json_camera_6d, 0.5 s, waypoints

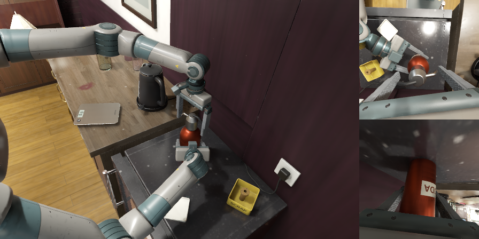R 44 103 1023, -4 -21 98, -100 -2 -5, 90. L 47 15 931, -5 74 67, -68 -52 52, 128. Base. Camera 855, 4 -74 -68
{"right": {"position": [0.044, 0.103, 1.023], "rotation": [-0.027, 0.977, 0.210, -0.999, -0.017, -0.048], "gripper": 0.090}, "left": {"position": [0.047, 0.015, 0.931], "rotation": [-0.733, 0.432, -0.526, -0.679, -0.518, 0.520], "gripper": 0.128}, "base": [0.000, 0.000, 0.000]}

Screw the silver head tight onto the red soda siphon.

{"right": {"position": [0.044, 0.103, 1.024], "rotation": [-0.026, 0.978, 0.207, -0.999, -0.016, -0.047], "gripper": 0.080}, "left": {"position": [0.047, 0.015, 0.931], "rotation": [0.322, 0.648, -0.690, -0.945, 0.185, -0.268], "gripper": 0.128}, "base": [0.000, 0.000, 0.000]}
